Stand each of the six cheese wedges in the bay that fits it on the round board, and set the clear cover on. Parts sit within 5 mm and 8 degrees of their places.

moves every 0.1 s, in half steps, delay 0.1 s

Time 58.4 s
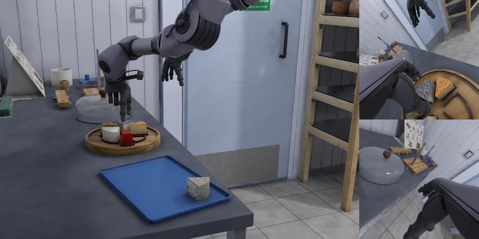C518 R494585645500600500443500582096t515488623i526605624m505606625r484606622l460602603e574489606 L457598577501600499497499400064t515493625i524414626m505414625r489460566l473462559e514526502

L600494415500546498500
L605500411500550498500
L607502408500550498500
L605502409502550498500
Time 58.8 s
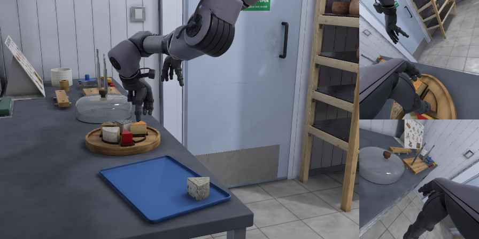C518 R494585644500600500443500582096t515488623i526605624m505606625r484606622l460602603e573489606 L477597560500600498465498406064t515493625i524414626m505414625r489460566l473462559e521525481

L605502409502550498500
L609502406500552498500
L611502406500552498500
L607502410500550498500
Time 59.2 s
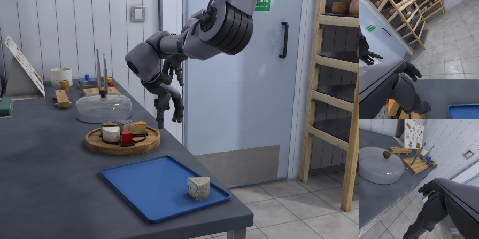C518 R494585644500600500443500582096t515488623i526605624m505606625r484606622l460602603e574489606 L499597541499600499435499424064t515493625i524414626m505414625r489460566l473462559e529520465

L605502409500550498500
L607502408500550498500
L607502408500550498500
L607502408500550498500
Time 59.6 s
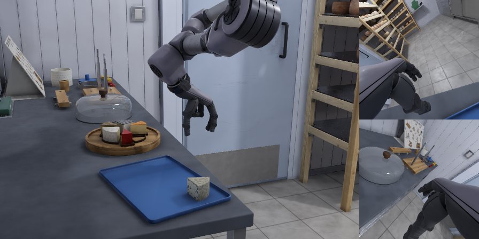C518 R494585644500600500443500582096t515488623i526605624m505606625r484606622l460602603e573489606 L520597523499600499413499451064t515493625i524414626m505414625r489460566l473462559e542515453

L607500408500550498500
L605500411500550498500
L605500411500550500500
L598502419500546500500
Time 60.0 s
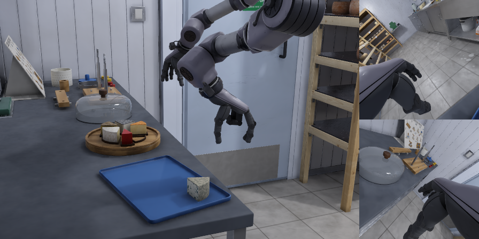C518 R494585644500600500443500582096t515488623i526605624m505606625r484606622l460602603e574489606 L542597504500600500401500485064t515493625i524414626m505414625r489460566l473462559e563509449

L587502427500540498500
L566500443498532498500
L544500461498520500500
L526500479498512500500
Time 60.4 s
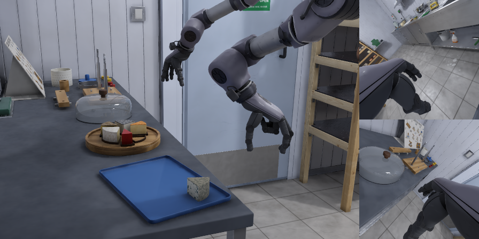C518 R494585644500600500443500582096t515488623i526605624m505606625r484606622l460602603e573489606 L558597490500600500401500512064t515493625i524414626m505414625r489460566l473462559e581503450

L513502491500506500500
hold
L500500500
hold
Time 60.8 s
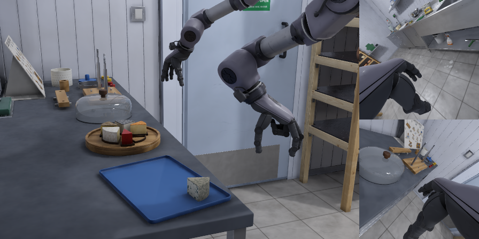C518 R494585644500600500443500582096t515488623i526605624m505606625r484606622l460602603e574489606 L561597488500600500401500515064t515493625i524414626m505414625r489460566l473462559e583502451

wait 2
B499504496
B497514485
B494529468
B491543452
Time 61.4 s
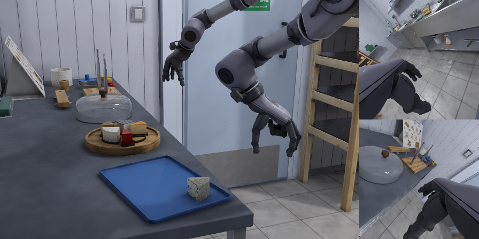C518 R496585645500600500447500585096t515488623i526605624m505606625r484606622l460602603e573489603 L556597486500600500402500519064t515493625i524414626m505414625r489460566l473462559e576502447

B489554441
B488560434
B488561432
B489557436
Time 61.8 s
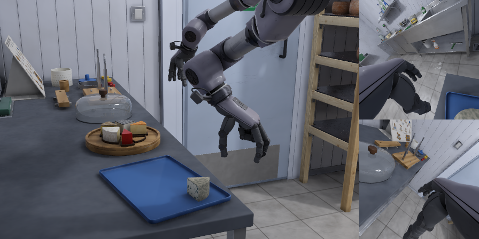C518 R500585645500600500461500592096t515488623i526605624m505606625r484606622l460602603e571489594 L534597478500600500406500534064t515493625i524414626m505414625r489460566l473462559e553502439

B490549445
B492539457
B495524473
hold
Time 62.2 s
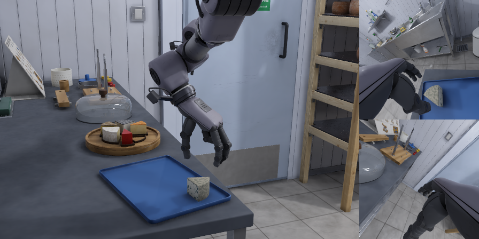C518 R504585644500600500475500597096t515488623i526605624m505606625r484606622l460602603e566489581 L512597474500600500412500548064t515493625i524414626m505414625r489460566l473462559e521502432

hold
hold
hold
hold
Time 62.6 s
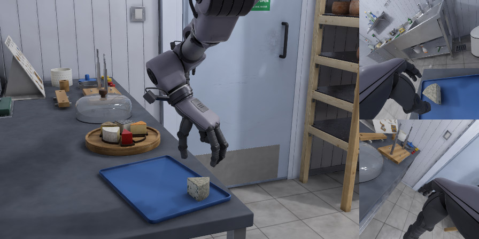C518 R504585645500600500475500597096t515488623i526605624m505606625r484606622l460602603e566489581 L513597475500600500413500548064t515493625i524414626m505414625r489460566l473462559e521502432

hold
L498510498
L495522494500498500500
L495542494
L495560494
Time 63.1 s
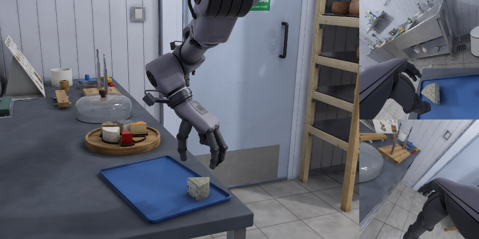C518 R504585645500600500475500597096t515488623i526605624m505606625r484606622l460602603e566489581 L512600474500600500412500548064t515493625i524414626m505414625r489460566l473462559e519504433

L498564498
L498556500t500499500i500501500m500502500
L500536500i500500499m500501500
L502518500t500494500i500502500m500503500r500500499l500500499
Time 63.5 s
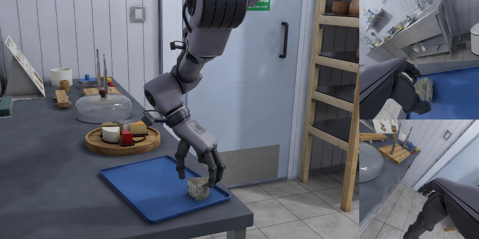C518 R504585645500600500475500597096t515488623i526605624m505606625r484606622l460602603e566489581 L512611474500600500412500548064t515493625i524414626m505414625r489460566l473462559e518508437

Lt500499500m500501500r500501500l500500501
Lt500497499i500503500m500502499r500500499l500500501
Lt500501500i500501500m500499500r500500501
Lt500498500i500502500m500503500
Lt500495500i500505500m500505500
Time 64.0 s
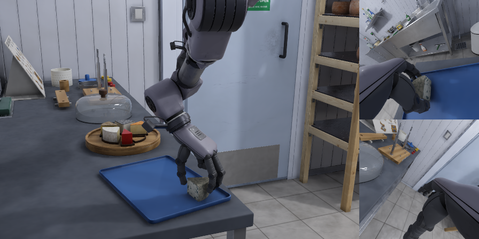C518 R504585644500600500475500597096t515488623i526605624m505606625r484606622l460602603e566489581 L512613474500600500412500548058t515489625i524417625m505417625r489460566l473462560e518510438

Lt500496500
Lt500496500i500505500m500505500
Lt500501500i500505500m500505500
Lt500498500i500501500m500501500
Lt501492499i500501499m500501499r500500498l500500498
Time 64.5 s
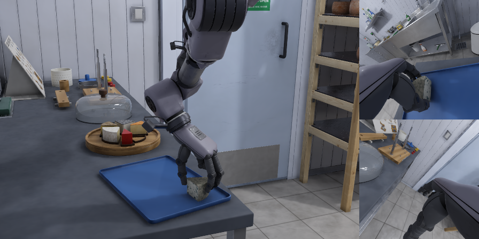C518 R504585645500600500475500597096t515488623i526605624m505606625r484606622l460602603e566489581 L512613474500600500412500548050t515488625i523423626m505423625r489460566l473462560e518509438

Lt501486498i500503499m500502499r500500497
Li500505500m500504499r500500497l500500497
Li499507500m500507499r500500497
Lr500500497l500500498
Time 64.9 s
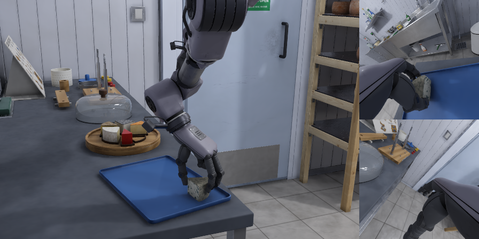C518 R504585645500600500475500597096t515488623i526605624m505606625r484606622l460602603e566489581 L512613474500600500412500548048t515484624i523421626m505421625r489460563l473462557e518509438

Lr500500497l500500498
Lm500506499r500500497l500500498
hold
Lr500499497l500499498
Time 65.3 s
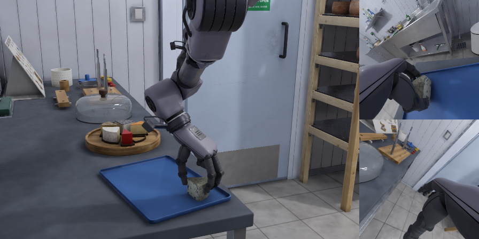C518 R504585645500600500475500597096t515488623i526605624m505606625r484606622l460602603e566489581 L512613474500600500412500548048t515485624i523422626m505422625r489460559l473462554e518509438

L502500500
hold
Lr500499499l500499498
hold
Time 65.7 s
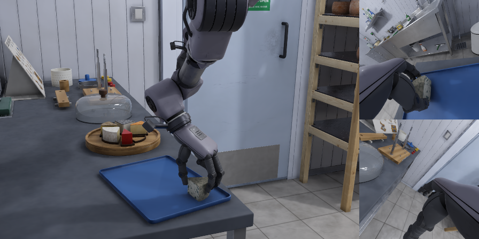C518 R504585645500600500475500597096t515488623i526605624m505606625r484606622l460602603e566489581 L512613474500600500412500548048t515485624i523422626m505422625r488458556l472461552e518509438

hold
L500488500t500488499r500499499l500499499
L500472500
L498446502
L493428513
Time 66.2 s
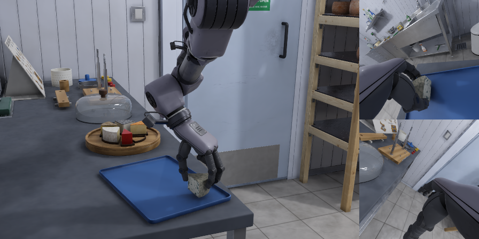C518 R504585644500600500475500597096t515488623i526605624m505606625r484606622l460602603e566489581 L512607474500600500412500548048t514485624i523422626m505422625r488457556l472460551e518507436

L482434536498498500500
L466456564
L451476594500498500500
L445492606500496500500
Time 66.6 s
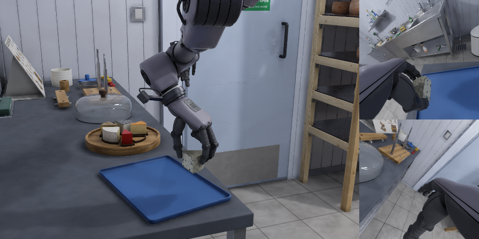C518 R504585645500600500475500597096t515488623i526605624m505606625r484606622l460602603e566489581 L506597486500600500412500547048t514485624i523422626m505422625r488457556l472460551e513509437

L442500615
L441500613500496500500
L442500615t502488499
L441500613500496502500
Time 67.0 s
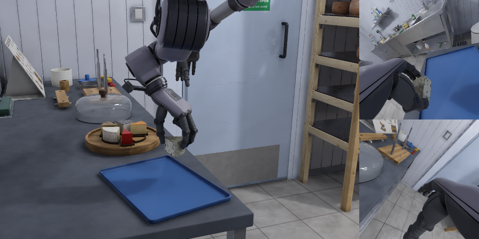C518 R504585644500600500475500597096t515488623i526605624m505606625r484606622l460602603e566489581 L494597509500600499410500545048t514485624i523422626m505422625r488457556l472460551e500522454

L443500612
L442500615500496502500
L442498615
L442498615500496500500
